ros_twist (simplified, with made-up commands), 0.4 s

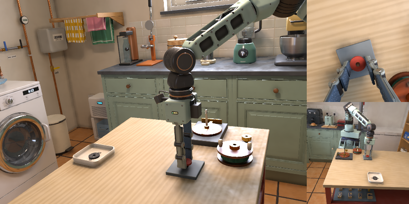R 519 349 41, 0 1 -100, 21 -98 -1, 37. Base. Camera 119 920 431, 63 -72 -30, -77 -63 -9

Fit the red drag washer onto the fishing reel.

twist: {linear: {x: 0.000, y: 0.000, z: 0.014}, angular: {x: 0.00, y: 0.00, z: 0.00}}
gripper: {position: 0.029}
cmd_vel: {linear: {x: 0.000, y: 0.000}, angular: {z: 0.000}}
